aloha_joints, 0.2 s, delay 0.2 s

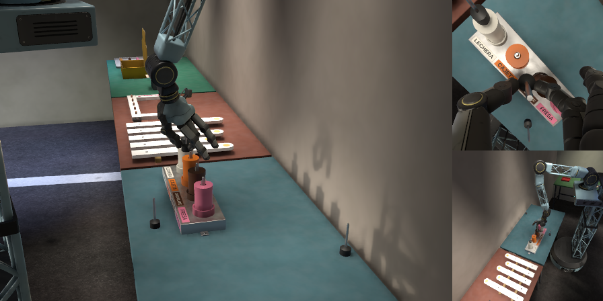R joints -9 73 19 123 -158 38 -129, 520 244 989, 31 15 -94, 49 -87 3, 23, tips 0 -26 175, 30 95 176, 0 20 178, -30 99 175. Torso joints 935. Camera -91 -1154 1576, 44 81 -37, 88 -48 1
[-0.150, 1.273, 0.328, 2.145, -2.759, 0.655, -2.247, 0.15, 0.000, -0.026, 0.175, 0.030, 0.095, 0.176, 0.000, 0.020, 0.178, -0.030, 0.099, 0.175, 0.935]

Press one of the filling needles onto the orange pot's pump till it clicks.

[-0.165, 1.279, 0.327, 2.119, -2.751, 0.637, -2.251, 0.05, 0.000, -0.001, 0.166, 0.030, 0.094, 0.176, 0.000, -0.017, 0.159, -0.030, 0.099, 0.175, 0.934]
